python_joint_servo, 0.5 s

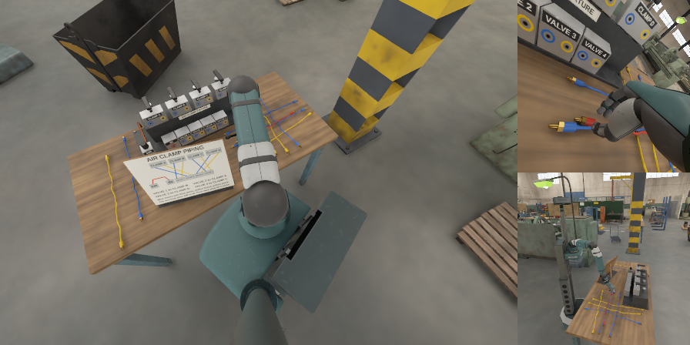R joints 41 78 86 -21 5, 516 -371 861, 4 4 -100, 71 -71 0, 19, tips 16 31 123, 21 63 124, 4 67 124. Torso joints 880. Base. Head -51 63. Camera -20 124 1811, 28 -35 -89, -78 -62 0
arm.servo_j([0.714, 1.356, 1.507, -0.368, 0.087])
arm.gripper.move(0.019)
arm.move_thumb(0.016, 0.031, 0.123)
arm.move_index(0.021, 0.063, 0.124)
arm.move_middle(0.004, 0.067, 0.124)
torso.move(0.880)
base.move(0.000, 0.000, 0.000)
head.move(-0.897, 1.100)

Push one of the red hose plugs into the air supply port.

arm.servo_j([0.705, 1.440, 1.393, -0.336, 0.087])
arm.gripper.move(0.021)
arm.move_thumb(0.016, 0.029, 0.125)
arm.move_index(0.021, 0.065, 0.125)
arm.move_middle(0.004, 0.064, 0.125)
head.move(-0.896, 1.100)
